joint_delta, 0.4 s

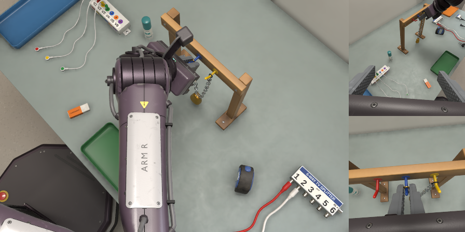R joints 58 79 -74 117 -48 -40 -53, 524 -357 261, 61 -16 -78, -26 -97 0, 9. L joints 42 62 -24 141 -69 0 -90, 402 68 443, 35 -69 -63, -91 -42 -5, 110. Torso joints 880. Camera 232 -523 1005, 22 17 -96, 52 -85 -3

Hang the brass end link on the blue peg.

R499492500486505503491517
